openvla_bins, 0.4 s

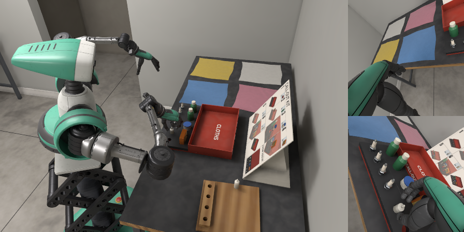R -11 56 1381, 6 76 64, 93 -29 25, 30, tips 15 24 124, 24 69 126, 6 69 125, -10 41 66, -22 39 59. L -149 -256 1579, 5 78 62, -95 22 -20, 96, tips 15 12 123, 21 -106 124, 4 -106 125, -13 -107 122, -28 -104 102. Base. Camera 975, -5 -78 -63

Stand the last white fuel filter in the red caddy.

144 112 85 128 134 134 80 128 128 128 128 128 128 128 128 128 128 128 128 128 128 128 128 128 128 128 128 128 255 128 128 128 128 128 128 128 128 128 128 128 128 128 128 128 128 128 128
